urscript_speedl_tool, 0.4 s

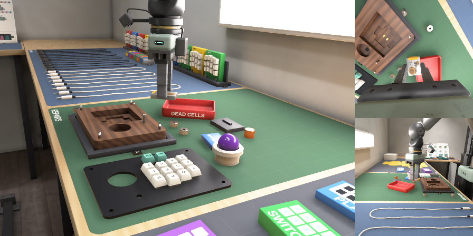R -23 171 664, 0 100 -1, 18 1 98, 35. Base. Camera 235, 1 34 94, 100 -3 0

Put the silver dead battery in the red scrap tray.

speedl(in_tool([-0.114, 0.101, -0.001, -0.01, 0.00, -1.28]), a=5)
rq_move(255)
set_base([0.000, 0.000, 0.000])
